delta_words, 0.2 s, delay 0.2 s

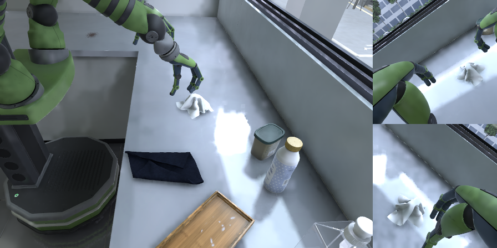R 8 446 721, -1 100 0, 91 0 41, 53, tips 15 6 146, 23 74 143, 6 75 143. L -117 365 942, 0 100 0, -100 0 -9, 118, tips 15 27 141, 23 -110 144, 6 -110 144. Camera 587, 4 64 77, 100 -6 0

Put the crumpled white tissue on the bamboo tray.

R right 51 down 33 away 65 ccw 4 open 4t499498500i500503501m500502501 L right 0
